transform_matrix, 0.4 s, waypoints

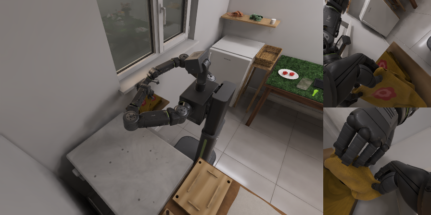R 532 98 965, 34 24 -91, 1 97 25, 4, tips 12 33 103, 18 49 105, 3 49 105, -11 45 103, -23 45 92. L 435 102 952, 29 8 -95, -10 99 5, 5, tips 13 -33 102, 18 -50 105, 3 -51 104, -11 -48 103, -23 -48 92. Base. Camera -248 799 1843, 43 -54 -72, -80 -60 -3
right matrix: -0.942 0.005 0.335 0.532 0.090 0.967 0.237 0.098 -0.323 0.254 -0.912 0.965; gripper: 0.004; thumb: 0.012 0.033 0.103; index: 0.018 0.049 0.105; middle: 0.003 0.049 0.105; ring: -0.011 0.045 0.103; little: -0.023 0.045 0.092
left matrix: -0.951 -0.097 0.294 0.435 -0.077 0.994 0.080 0.102 -0.300 0.054 -0.952 0.952; gripper: 0.005; thumb: 0.013 -0.033 0.102; index: 0.018 -0.050 0.105; middle: 0.003 -0.051 0.104; ring: -0.011 -0.048 0.103; little: -0.023 -0.048 0.092
base: 0.000 0.000 0.000

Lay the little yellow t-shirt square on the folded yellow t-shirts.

right matrix: -0.938 -0.006 0.347 0.533 0.113 0.940 0.322 0.066 -0.328 0.341 -0.881 0.945; gripper: 0.000; thumb: 0.014 0.045 0.099; index: 0.018 0.041 0.102; middle: 0.003 0.045 0.104; ring: -0.010 0.044 0.102; little: -0.023 0.046 0.092
left matrix: -0.950 -0.107 0.294 0.435 -0.073 0.990 0.124 0.069 -0.304 0.097 -0.948 0.934; gripper: 0.000; thumb: 0.014 -0.040 0.100; index: 0.018 -0.044 0.103; middle: 0.003 -0.049 0.103; ring: -0.011 -0.047 0.102; little: -0.023 -0.049 0.092
